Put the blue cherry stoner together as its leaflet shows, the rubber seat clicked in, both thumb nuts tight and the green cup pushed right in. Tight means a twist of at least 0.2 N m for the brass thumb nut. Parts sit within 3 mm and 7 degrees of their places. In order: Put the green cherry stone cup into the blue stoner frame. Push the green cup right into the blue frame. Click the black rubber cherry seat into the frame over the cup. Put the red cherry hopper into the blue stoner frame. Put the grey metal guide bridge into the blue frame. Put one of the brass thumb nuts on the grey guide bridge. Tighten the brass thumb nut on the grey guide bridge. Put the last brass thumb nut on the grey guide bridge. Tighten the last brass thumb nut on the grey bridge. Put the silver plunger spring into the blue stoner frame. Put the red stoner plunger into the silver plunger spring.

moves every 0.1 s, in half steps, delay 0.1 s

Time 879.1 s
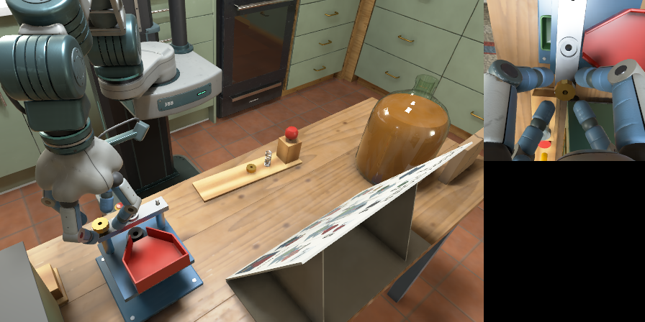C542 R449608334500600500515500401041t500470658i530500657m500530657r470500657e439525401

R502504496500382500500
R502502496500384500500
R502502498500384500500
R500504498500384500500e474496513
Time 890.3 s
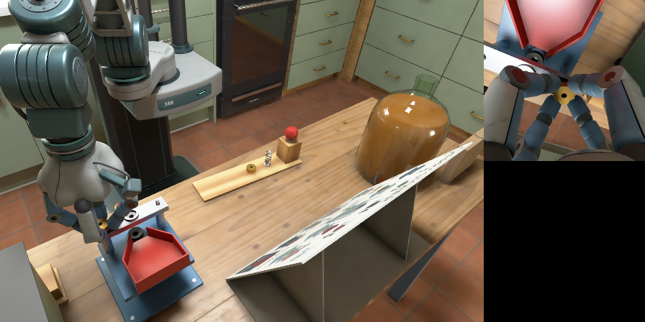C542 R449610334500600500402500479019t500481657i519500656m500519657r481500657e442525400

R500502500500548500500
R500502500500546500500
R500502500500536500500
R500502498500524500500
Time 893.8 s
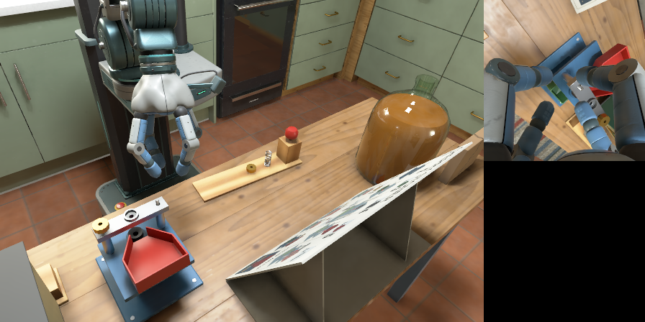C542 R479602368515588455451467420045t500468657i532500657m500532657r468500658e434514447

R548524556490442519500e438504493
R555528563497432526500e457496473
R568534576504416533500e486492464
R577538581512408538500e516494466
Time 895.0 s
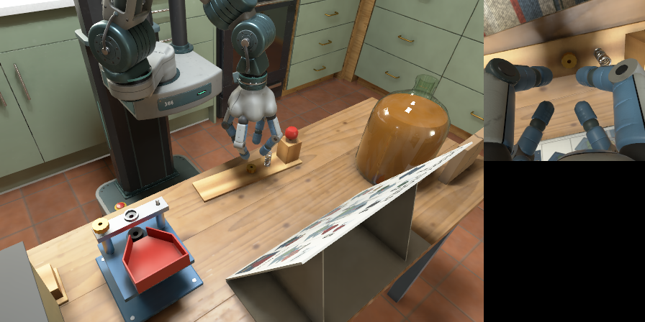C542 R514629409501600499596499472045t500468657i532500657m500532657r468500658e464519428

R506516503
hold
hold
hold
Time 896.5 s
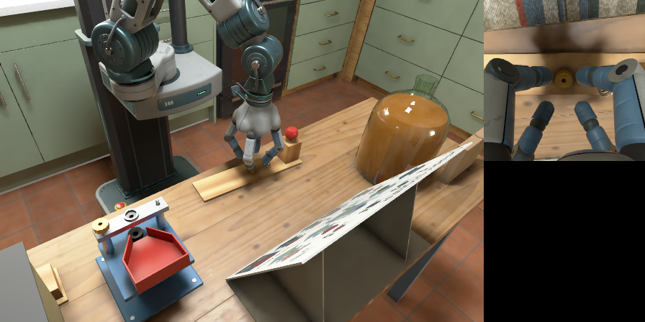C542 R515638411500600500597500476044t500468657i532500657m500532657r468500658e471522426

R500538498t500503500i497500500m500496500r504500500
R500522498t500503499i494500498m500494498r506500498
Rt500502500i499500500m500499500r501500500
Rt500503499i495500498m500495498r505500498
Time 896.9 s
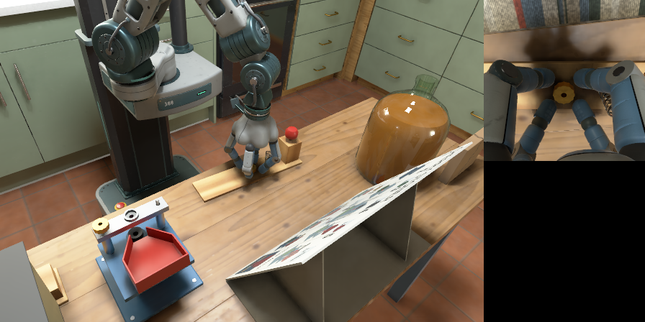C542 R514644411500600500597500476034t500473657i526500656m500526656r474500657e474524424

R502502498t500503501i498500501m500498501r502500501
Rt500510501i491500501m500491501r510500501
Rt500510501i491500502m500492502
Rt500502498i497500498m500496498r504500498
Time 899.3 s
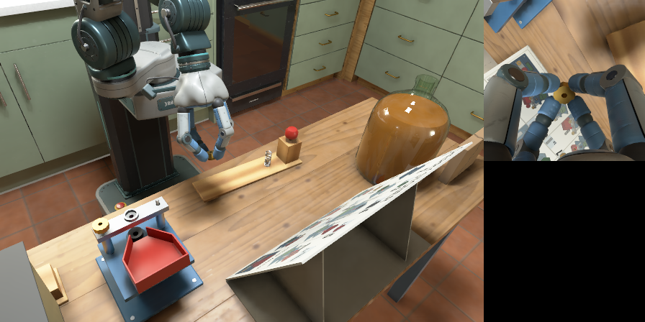C542 R487605375520588456558526578020t500480656i520500656m500519656r481500656e428513439

R434472404496434552500
R438484407509436549500
R443498415514442540500
R455514435511456525500
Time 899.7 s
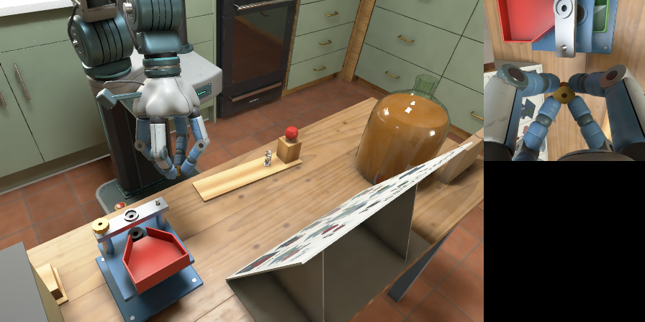C542 R473601357509594466507533594020t500480656i520500656m500519656r481500656e432514431

R473528457506472515500
R488522479501486506500
hold
hold
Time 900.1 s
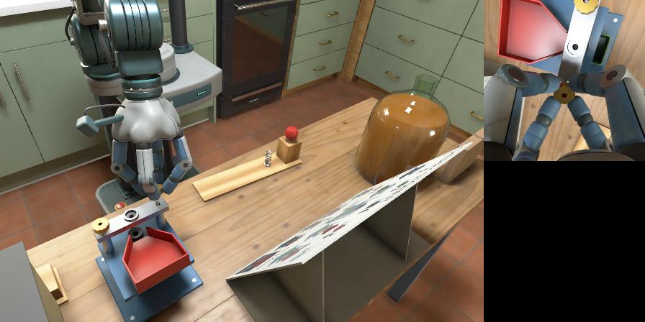C542 R469605351507595470492530595020t500480656i520500656m500519656r481500656e433516426

R502504498
hold
R502506498500492504500
R502510496499476508500
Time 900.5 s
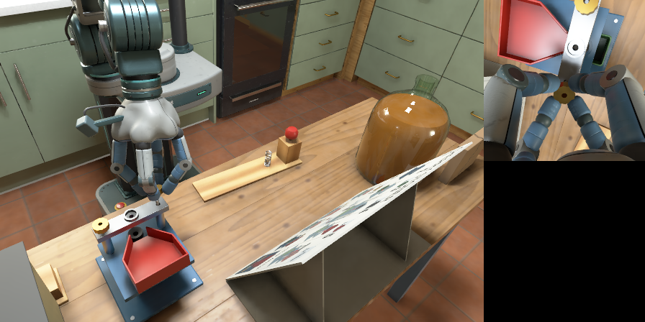C542 R469605351506595470488531594020t500480656i520500656m500519656r481500656e433516426

R502512496499472510500
R500512496
R502512498i486499492m500486492r514499492
R502512498
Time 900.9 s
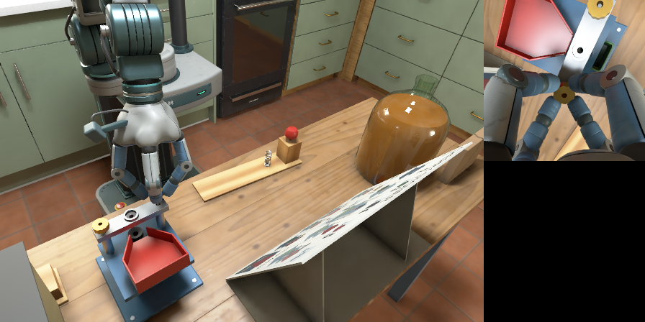C542 R469607351506595470477530592020t500480656i520500656m500519656r480500656e434516424

R503510494502500500500t500506497i486499492r514499492
R503506490508500501500i486499493r514499493
R504504486520500504500i486499493r514499493
R506502485533500508500t500507497i486499493r514499493
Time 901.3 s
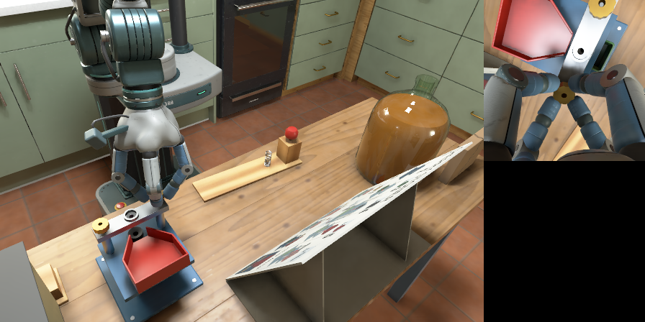C542 R469608350505597477477524594021t500479656i520500655m500519656r480500656e436517421

R504504486539500508500i486499493r514499493e516524447
R503508488533500508500i486498493r514498493e509524455
R501510492520500504500i486498493r514498493e503512476
R500508496508500503500i486498493r514498493
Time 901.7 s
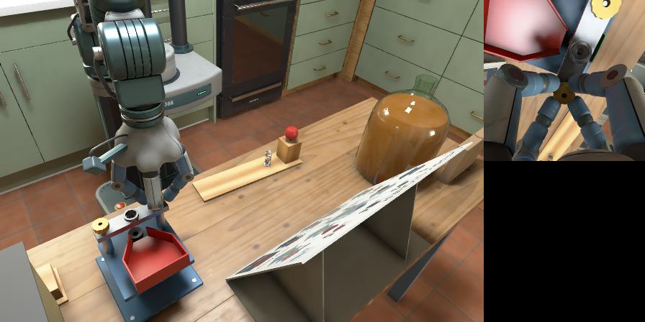C542 R469609349500600499476501597021t500480656i520500655m500519656r480500656e441523409

R500504496502500500500i486498493r514498493
Ri486498493r514498493
Ri486498493r514498493
R502504496500508500500t500509497i483498491m500483491r518498491
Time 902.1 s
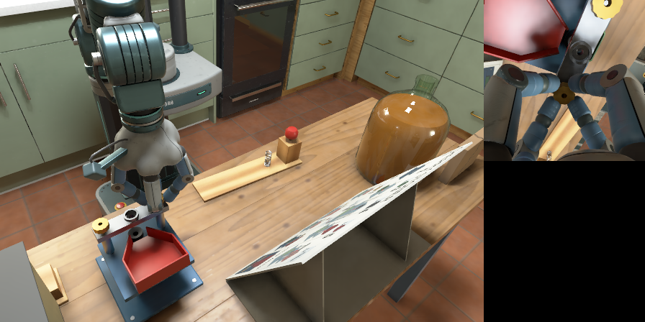C542 R469609349500600500477500597020t500480656i520500655m500519656r480500656e441523408

R502504496500546500500t500513494i476498486m500476486r524498486
R502504496500590500500t500514493i475498485m500475485r525498485
R502504496500612500500i475498485r525498485
R502504496500616502500i475498485r525498485
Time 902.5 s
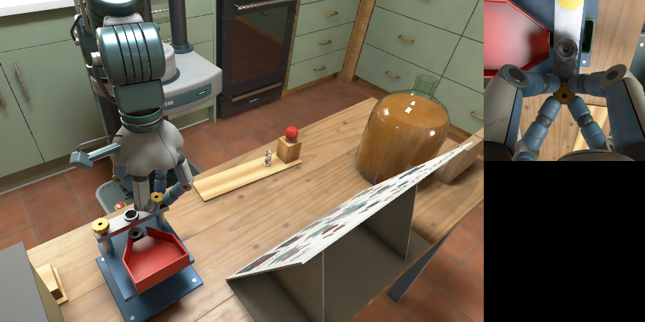C542 R469609349500600500539500592019t500480656i519500655m500519655r481500656e442522409

R502504496500616502500i475498485r525498485
R500504496500616500500i475498485r525498485
R500504498500616500500i475498485r525498485
R500504498502618500500i475498485r525498485e490490515
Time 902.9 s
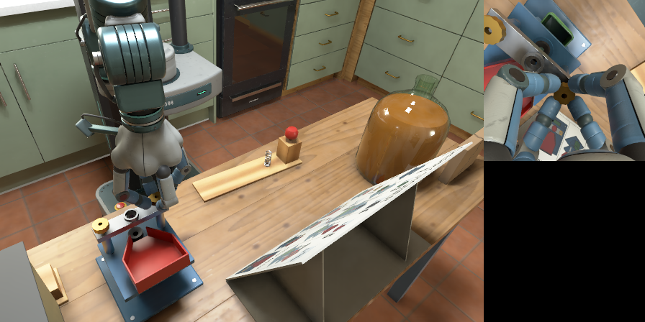C542 R469609349500600500591500542019t500480656i519500655m500519655r481500656e444521409

R500504498502618500500i475498485r525498485
R500504498500616500500i476498485r525498485
R500504498500616500500i475498485r525498485
R500504498500616500500i475498485r525498485
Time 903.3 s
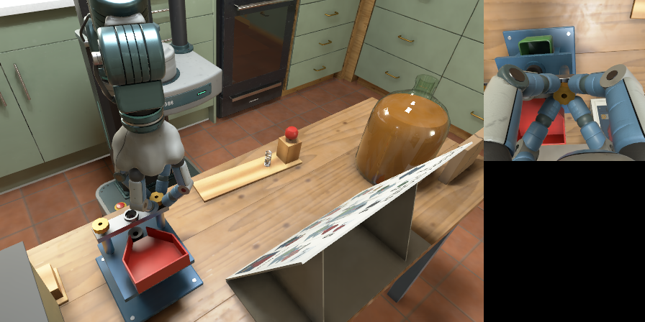C542 R469609349500600500591500460019t500480656i519500655m500519655r481500656e445520410

R500504498502616500500i476498485r525498485
R500504498502616500500i476498485r525498485
R500504498500616500500i475498485r525498485
R502504498500616500500i475498485r525498485
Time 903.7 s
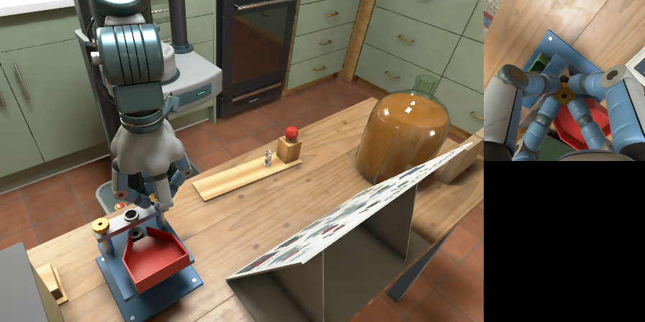C542 R469609349500600500520500402019t500480656i519500655m500519655r481500656e448520410

R502504498500616500500i475498485r525498485e496490518
R502504498502616500500i475498485r525498485
R500504498500616500500i476498485r525498485
R500504498500616500500i475498485r525498485
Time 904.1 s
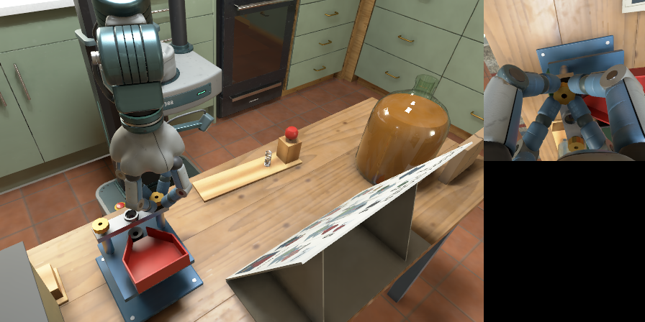C542 R469609349500600500440500420019t500480656i519500655m500519655r481500656e450519410

R502504498500616500500i475498485r525498485
R502504498500618500500i475498485r525498485
R502504498500618500500i475498485r525498485
R502504498500616500500i475498485r525498485
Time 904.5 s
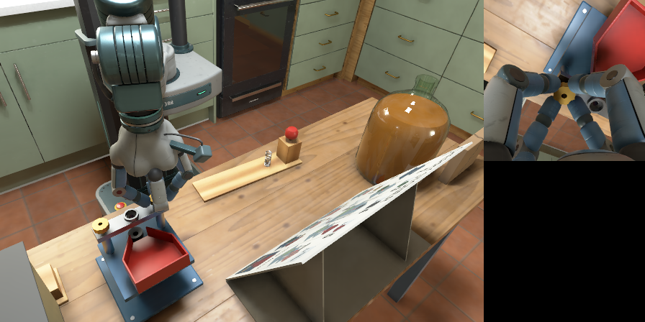C542 R469609349500600500402500482019t500480656i519500655m500519655r481500656e454519411

R500504498500616500500i475498485r525498485
R500504498500616502500t500510495i481498489m500481489r519498489e502492520
R500504498500616502500t500503499i493499497m500493497r507499497
R500504498500608500500t500499500i501500500m500501500r499500500
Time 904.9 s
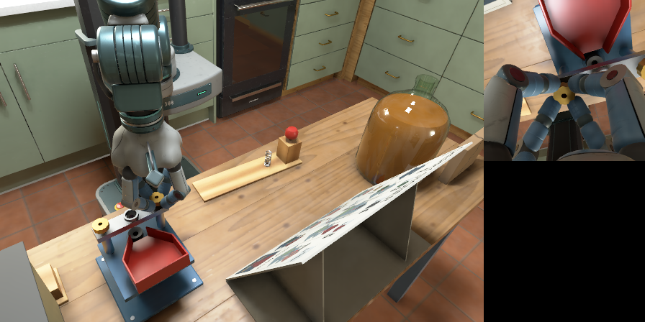C542 R469609349500600500427500569021t500479656i520500655m500519656r480500656e457519412

R502504498500570500500t500497500i503500500m500503500r497500500
R502504498500518500500t500496500i505500500m500505500r495500500
R500504496500456500500t500493501i508500501m500509501r492500501
R500504496500410500500t500493501r493500501
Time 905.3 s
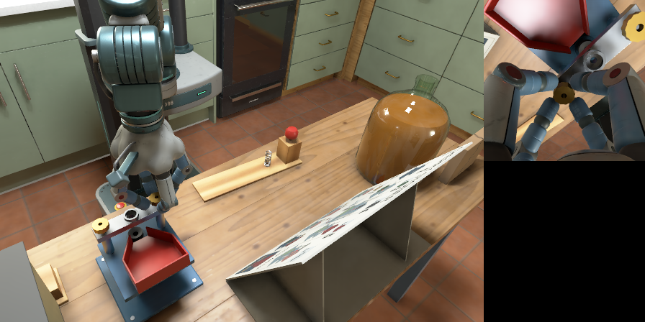C542 R469610349500600500426500568034t500473657i527500656m500526656r474500656e457519412

R500502496500388500500r495500501
R502502496500382500500m500503501
R502502496500382500500i502500501
R502504498500382500500
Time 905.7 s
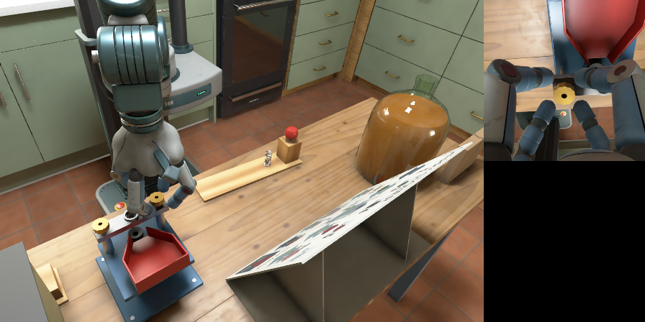C542 R469610349500600500401500489041t500470657i530500657m500530657r471500657e455519412

R500504498502382500500r499500500e469494511
R500502498502384500500
R500502496500384500500
R502502496500382500500
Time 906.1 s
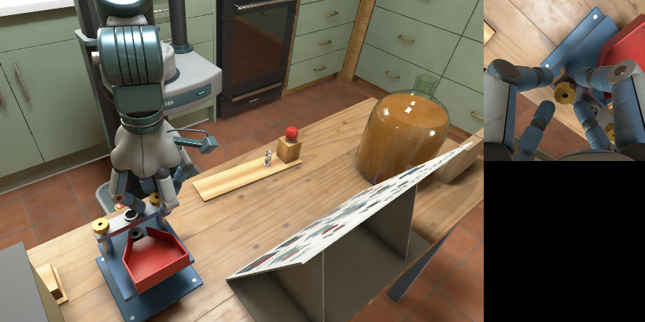C542 R469609349500600500434500425041t500470657i530500657m500530657r470500657e451519411

R502504496500382500500
R500504496502384500500
R500502498502384500500
R502502498500382500500
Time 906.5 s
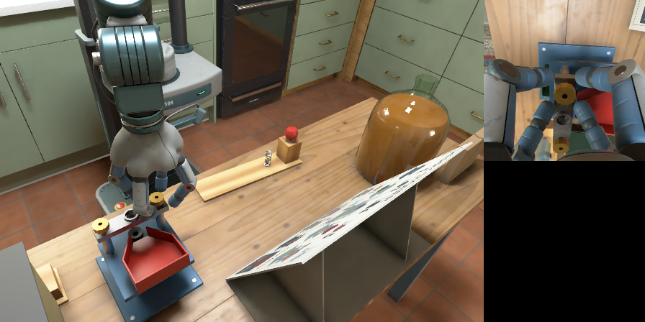C542 R469610349499600500513500401041t500470657i530500657m500530657r470500657e449520410

R502502498500382498500
R502504496500384500500
R500504496500384500500
R502502498500384500500
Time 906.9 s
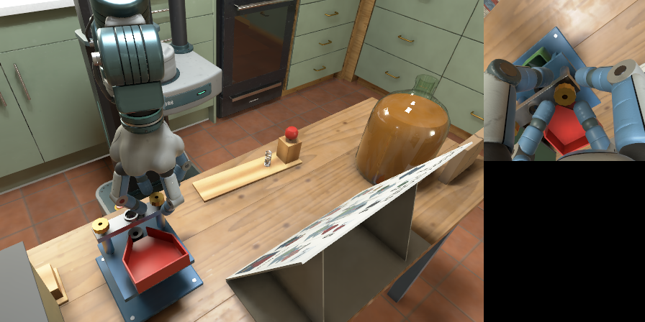C542 R469610349500600500589500454041t500470657i530500657m500530657r470500657e446520410

R502502498502384500500e473498511
R502502496500382500500
R500504498500382500500
R500502498500384500500
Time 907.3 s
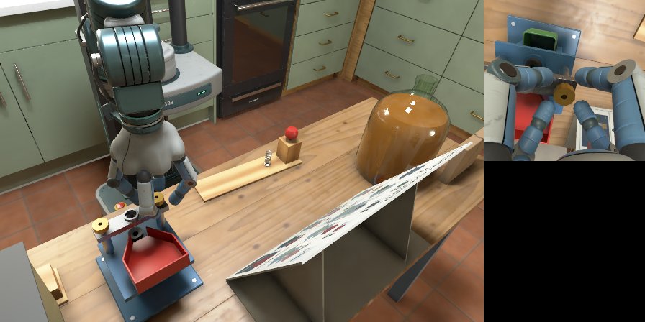C542 R469609349500600500593500537041t500470657i530500657m500530657r470500657e444521409

R500504498500384500500
R502504496500382500500t500505500i494500500m500494500r505500500
R502502496500382500500t500511500i488500500m500488500r511500500
R502502498500384500500t500511500i488500500m500488500r511500500
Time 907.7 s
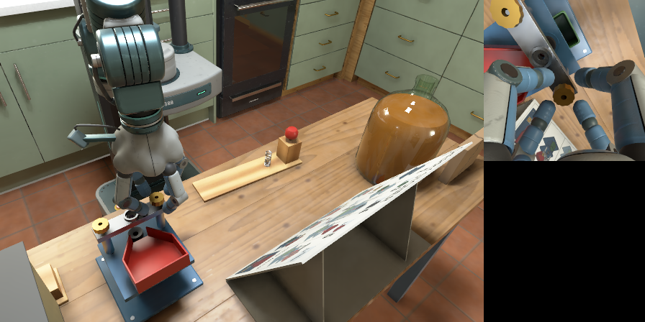C542 R469610349500600500543500590031t500475657i525500658m500525658r474500657e442522408

R500502498500384500500t500503500i498500499m500498499r502500500
R500504498500390500500t500505497i491500495m500491495r508500496
R502504498500430500500t500512493i481500489m500481489r519500489
R502502498500474500500t500518490i473500484m500473484r528500484
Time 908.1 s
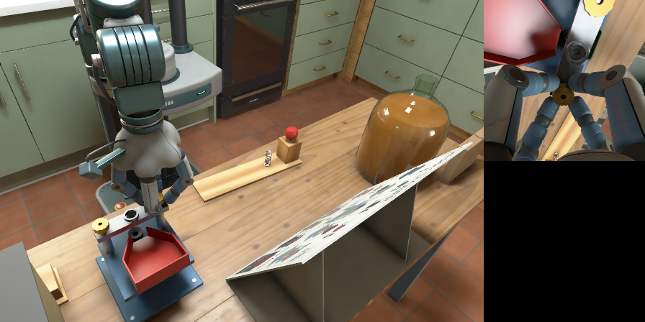C542 R469610349500600500472500596020t500480656i519500656m500519656r480500656e442523408

R502500498500496500500r526500485
hold
hold
R502500498500548500500
R502500498500594500500
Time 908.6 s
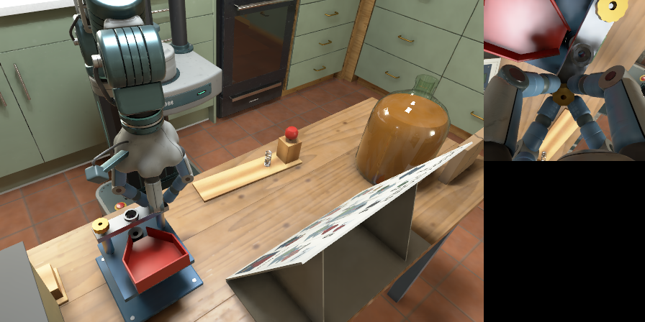C542 R469610349500600500475500597019t500480656i518500656m500518656r480500656e442523408

R502500498500616500500e488488517
R502500498500618500500
R502500496500618500500
R502500496500618502500
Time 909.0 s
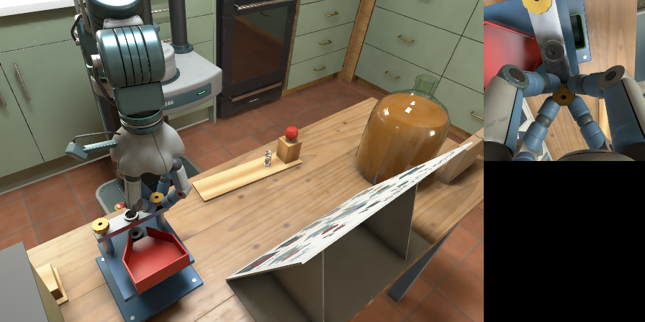C542 R469610349500600500563500578019t500480656i518500656m500518656r480500656e442522409

R500500496500618502500
R500500496500618500500
R500500496500618500500
R500500496500618500500
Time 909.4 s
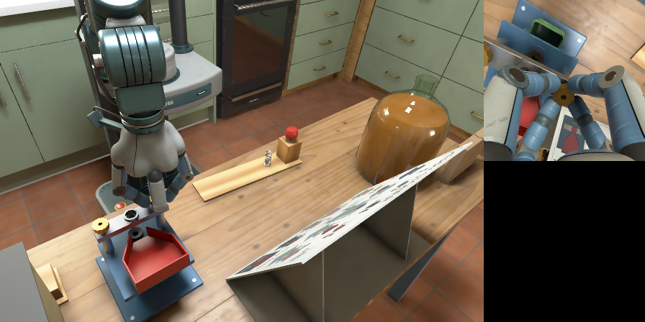C542 R469610349500600500600500504019t500481656i518500656m500518656r480500656e445521409

R500500496500618500500
R500498498500618500500e492490519
R500498498500618502500
R498498498500618500500
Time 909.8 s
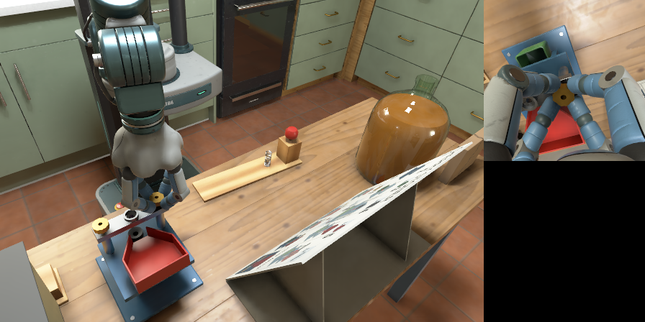C542 R470610349500600500576500435019t500481656i518500656m500519656r480500656e446520410

R498498498500618500500
R498498498502616500500
R498498498502616500500
R500498500500618500500
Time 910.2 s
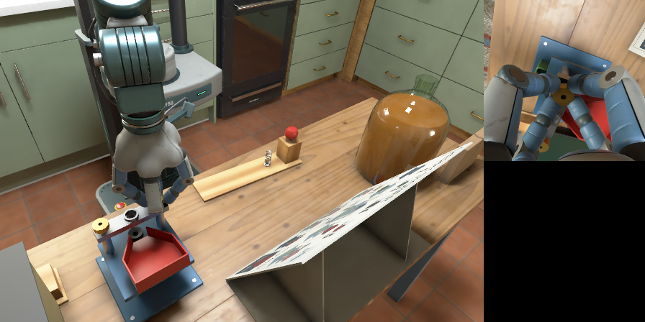C542 R469610349500600500491500400019t500480656i518500656m500518656r480500656e449520410

R500498500500618500500
R500498500500618500500
R500498500500618502500e498488522
R500498500500618502500
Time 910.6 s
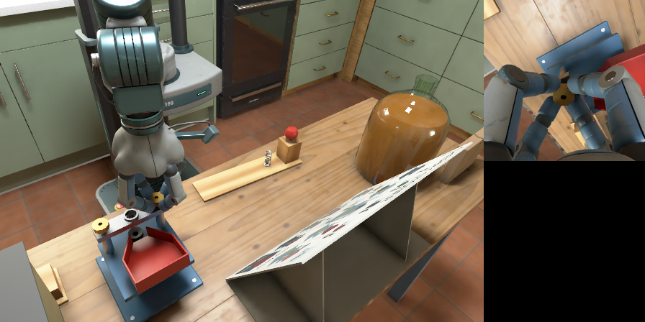C542 R469610349500600500425500434019t500480656i518500656m500518656r480500656e452519411

R500498500500618500500
R500498500500618500500
R500498500500616500500
R502498500500616500500t500512494i481499490m500481490r519499490
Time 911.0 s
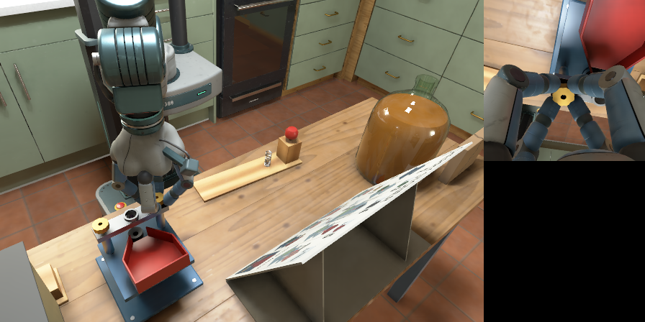C542 R469610349500600500403500523019t500480656i518500656m500518656r480500656e455519411

R502496500500618500500t500504498i493500497m500493497r507500497
R502496500500610500500t500499500i501500500m500501500r499500500
R502498498500570500500t500497500i503500500m500503500r497500500
R502498498500518500500t500496500i504500500m500505500r495500500
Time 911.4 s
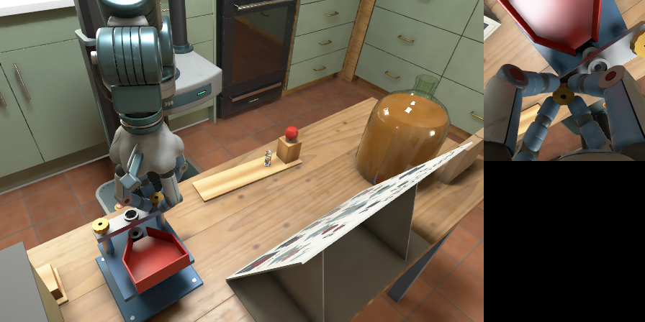C542 R469610349500600500440500580023t500478656i520500657m500520656r478500657e458518412

R500502498500456500500t500492500i509500500m500509500r492500500
R500504498500410500500t500493501m500508501r493500501
R500504498500388500500i506500501e471492511
R502502496500382500500
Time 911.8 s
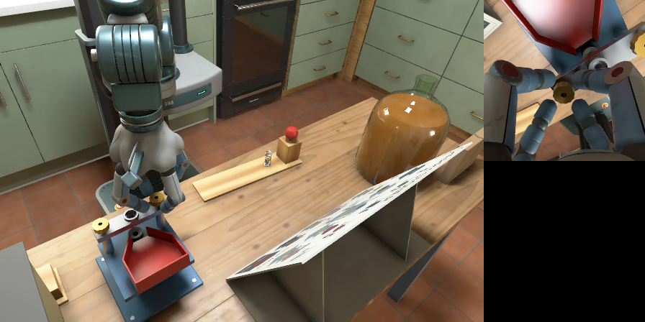C542 R469609349500600500409500542039t500470657i529500657m500529657r471500657e456518412

R500502496500382500500
R502502498500382500500
R502504498502384500500m500501500
R500504498502384500500
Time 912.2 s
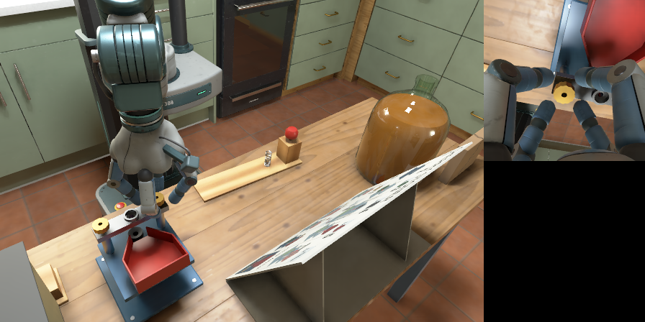C542 R469609349500600500409500459041t500470657i530500657m500530657r470500657e453519411

R500504496500382500500
R500502496500382500500r499500500
R502502498500384500500e470496513
R502502498500384500500
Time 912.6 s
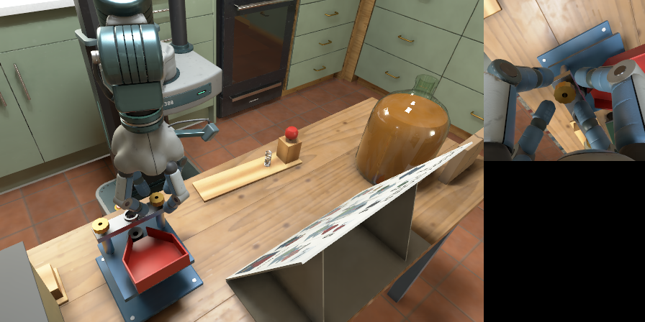C542 R469609349500600500471500404041t500470657i530500657m500530657r470500657e450519410

R500502498500382500500
R502502496502382500500
R502504496502384500500
R500504496500384500500
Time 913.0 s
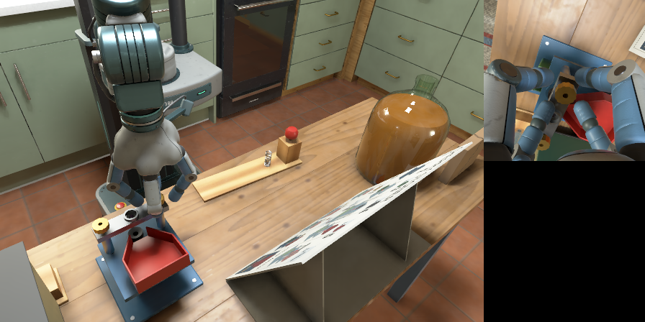C542 R469609349500600500553500415041t500470657i530500657m500530657r469500657e447520410

R502502498500384500500
R502502498500382500500
R502502496500382500500
R500502498500384500500
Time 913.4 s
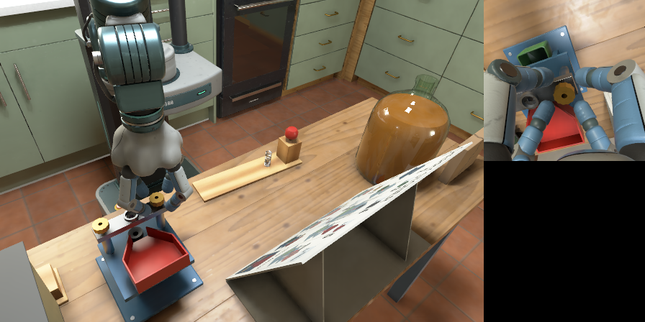C542 R469609349500600500599500484041t500470657i530500657m500530657r470500657e445521409

R500504498502384500500
R502504498500382500500
R502502496500382500500
R502502498500384500500t500505500i494500500m500495500r505500500
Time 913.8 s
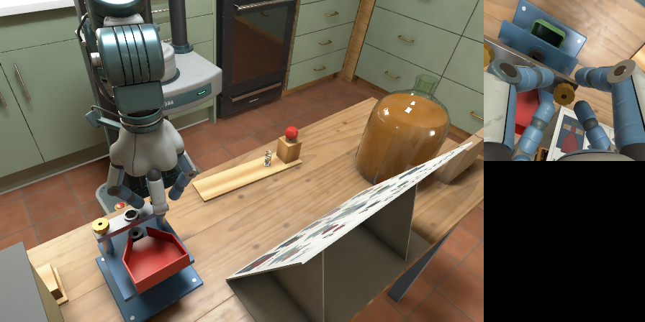C542 R469609349500600500583500556041t500470657i530500657m500530657r470500657e443521409

R502502496500384500500t500511500i488500500m500489500r511500500e474500513
R500502496500384500500t500511500i488500500m500489500r511500500
R500502498500382500500t500502500i498500499m500497500r503500500
R502504498500390500500t500504497i492500496m500492496r508500496
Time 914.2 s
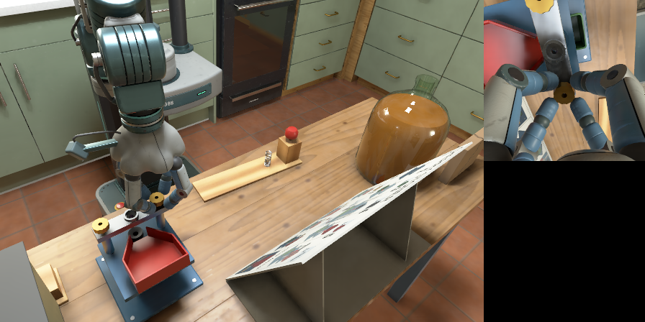C542 R469609349500600500514500599023t500479658i520500658m500522658r478500658e441523408

R502504498500430500500t500512494i482500490m500482491r519500490
R500502498500474500500t500519490i472500484m500473484r527500484
Rr527500484
R502500498500500500500t500513494i482500490m500483491r519500490
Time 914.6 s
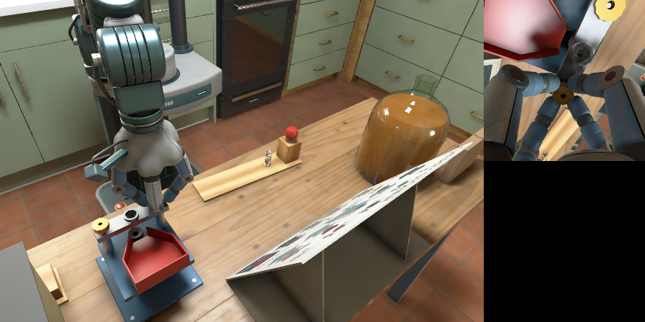C542 R469609349500600500472500596019t500480656i518500656m500518656r480500656e441523408

Ri483500491m500484492
R502502498500526500500
R502502498500572500500
R502500496500604500500t500514493i481499490m500482490r520499489
R502502496500616500500t500516492i478499488m500480488r523499487
